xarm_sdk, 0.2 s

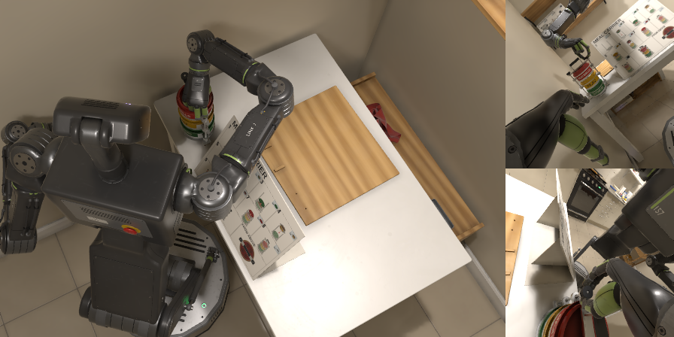R 394 -83 227, 0 0 -100, -99 -12 0, 19, tips 15 29 124, 24 62 126, 7 64 125, -10 40 61, -21 40 55. L 234 252 144, 21 -31 -93, -55 75 -37, 96, tips 15 12 123, 21 -106 124, 4 -106 125, -13 -107 122, -28 -104 102. Base. Camera -356 -372 1650, 39 6 -92, 24 -97 4
right.set_servo_cartesian([393.7, -83.0, 227.0, 179.8, 0.0, -83.3])
right.set_gripper_position(167)
right.move_thumb(15.1, 28.9, 124.2)
right.move_index(24.1, 62.0, 125.6)
right.move_middle(6.6, 63.5, 125.1)
right.move_ring(-9.6, 39.8, 60.7)
right.move_little(-21.0, 39.9, 55.0)
left.set_servo_cartesian([233.6, 252.2, 143.5, -158.0, -0.5, -144.1])
left.set_gripper_position(850)
left.move_thumb(15.1, 12.0, 123.1)
left.move_index(21.1, -105.7, 124.2)
left.move_middle(4.0, -106.2, 125.3)
left.move_ring(-12.5, -106.9, 121.5)
left.move_little(-28.1, -104.4, 102.2)
base.move(0.0, 0.0, 0.0)

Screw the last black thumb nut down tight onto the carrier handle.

right.set_servo_cartesian([393.5, -82.8, 227.1, 179.7, 0.0, -94.3])
right.set_gripper_position(33)
right.move_thumb(15.9, 39.3, 121.5)
right.move_index(22.7, 55.4, 123.8)
right.move_middle(6.5, 58.9, 123.6)
right.move_ring(-9.7, 39.8, 58.7)
right.move_little(-20.7, 39.7, 54.0)
left.set_servo_cartesian([233.6, 252.4, 143.5, -158.1, -0.5, -144.1])
base.move(-0.2, 0.1, 0.0)
